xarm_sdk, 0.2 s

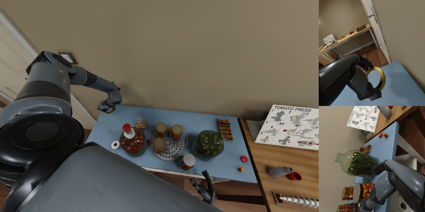R 264 -134 116, 65 76 -3, 66 -58 -48, 96, tips 17 -11 122, 29 103 125, 6 105 125, -13 40 67. L 415 589 132, 16 14 -98, 45 -89 -5, 65, tips 16 -7 124, 27 -88 125, 6 -89 125, -13 -42 58. Base. Head 25 53. Camera 116 31 834, 55 25 -80, 42 -91 0
right.set_servo_cartesian([264.1, -134.1, 116.1, -93.6, -61.2, -37.4])
right.set_gripper_position(850)
right.move_thumb(16.9, -11.1, 122.4)
right.move_index(28.7, 102.8, 124.6)
right.move_middle(5.6, 105.0, 124.7)
right.move_ring(-13.1, 40.3, 66.5)
left.set_servo_cartesian([414.6, 588.7, 132.2, -176.8, -11.9, 26.2])
left.set_gripper_position(577)
left.move_thumb(16.3, -7.1, 123.8)
left.move_index(27.4, -88.5, 124.8)
left.move_middle(5.6, -89.0, 124.7)
left.move_ring(-13.4, -41.6, 57.7)
base.move(0.0, 0.0, 0.0)
head.move(24.9, 53.0)

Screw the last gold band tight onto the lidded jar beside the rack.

right.set_servo_cartesian([264.9, -129.0, 108.9, -111.5, -73.7, -18.2])
right.move_thumb(17.0, -11.2, 122.8)
right.move_index(28.6, 104.5, 124.8)
right.move_middle(5.6, 104.7, 124.6)
right.move_ring(-13.3, 40.8, 66.2)
left.set_servo_cartesian([438.6, 534.0, 146.6, -175.0, -19.5, 34.2])
left.set_gripper_position(445)
left.move_thumb(19.5, -44.7, 116.5)
left.move_index(26.4, -68.5, 123.8)
left.move_middle(5.6, -68.8, 120.8)
left.move_ring(-13.3, -41.4, 57.8)
